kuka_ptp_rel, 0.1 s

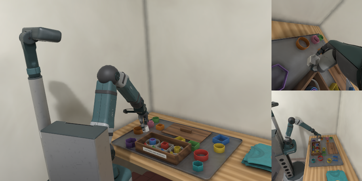R joints 0 17 118 8 -5, 586 11 88, 1 -5 -100, 100 6 0, 23, tips 15 20 124, 15 72 126, 6 43 67. Torso joints 542. Camera -779 -575 780, 87 40 -29, 39 -92 -8

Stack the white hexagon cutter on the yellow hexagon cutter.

PTP_REL {A1 2.29, A2 -1.67, A3 1.42, A4 0.68, A5 1.48}
GRIP(7.6)
